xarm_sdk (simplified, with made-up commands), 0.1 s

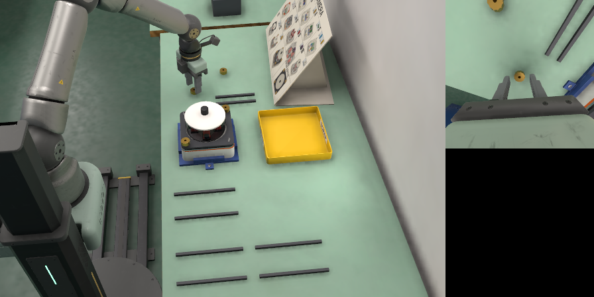R 460 -374 835, 0 0 -100, -86 -51 0, 42. Base. Camera -815 -398 1912, 67 -3 -74, -8 -100 -3
arm.set_servo_cartesian([460.4, -373.9, 835.2, -179.8, -0.1, -59.4])
arm.set_gripper_position(326)
base.move(0.0, 0.0, 0.0)

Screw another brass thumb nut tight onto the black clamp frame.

arm.set_servo_cartesian([461.1, -373.1, 820.2, -179.8, -0.2, -59.5])
base.move(0.2, 0.0, 0.0)
